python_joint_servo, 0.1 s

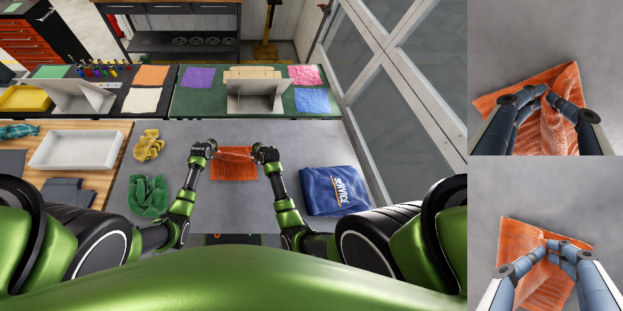R joints -10 -4 97 9 -44 164, 532 -131 894, 16 0 -99, -92 -37 -15, 0, tips 0 -7 146, 12 10 146, -12 10 147. L joints -10 2 87 10 -40 161, 570 125 872, 17 0 -99, 91 -38 15, 0, tips 0 9 144, 12 -6 147, -12 -6 147. Torso joints 761. Base. Head 0 62. Camera 98 0 1747, 47 0 -88, 0 -100 0
right.servo_j([-0.180, -0.073, 1.691, 0.153, -0.776, 2.857])
right.gripper.move(0.000)
right.move_thumb(0.000, -0.007, 0.146)
right.move_index(0.012, 0.010, 0.146)
right.move_middle(-0.012, 0.010, 0.147)
left.servo_j([-0.177, 0.034, 1.511, 0.179, -0.701, 2.816])
left.gripper.move(0.000)
left.move_thumb(0.000, 0.009, 0.144)
left.move_index(0.012, -0.006, 0.147)
left.move_middle(-0.012, -0.006, 0.147)
torso.move(0.761)
base.move(0.000, 0.000, 0.000)
head.move(-0.001, 1.083)

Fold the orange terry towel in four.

right.servo_j([-0.190, -0.118, 1.665, 0.153, -0.724, 2.861])
right.move_thumb(0.000, 0.020, 0.130)
right.move_index(0.012, -0.010, 0.137)
right.move_middle(-0.012, -0.011, 0.137)
left.servo_j([-0.182, 0.010, 1.494, 0.181, -0.684, 2.818])
left.move_thumb(0.000, -0.015, 0.131)
left.move_index(0.012, 0.014, 0.136)
left.move_middle(-0.012, 0.014, 0.136)
head.move(0.002, 1.083)
